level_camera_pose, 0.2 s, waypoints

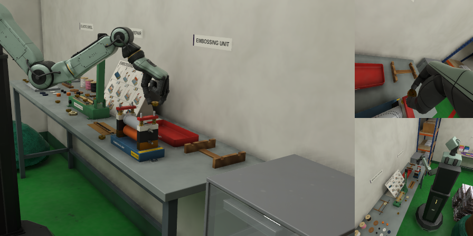R -71 317 1400, 0 100 0, 98 0 -19, 12, tips 19 34 148, 21 75 150, 8 54 76, -14 51 67. Base. Camera 534, 1 26 96, 100 -3 0
R482579600500600500598500481012t500500500i500500500m500500500r500500500 B500500500

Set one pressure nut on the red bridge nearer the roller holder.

R482581598500600500598500481000t501512497i501488497m500500501r500499501
